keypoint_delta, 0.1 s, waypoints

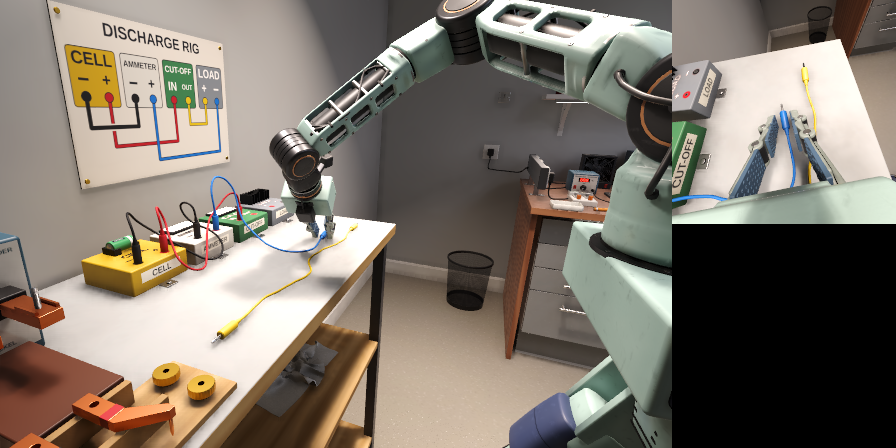R -27 274 835, 15 71 69, 98 0 -22, 24. Base. Camera 298, 1 30 96, 100 -2 0

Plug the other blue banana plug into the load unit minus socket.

R500500500523500495477500505 B500500500
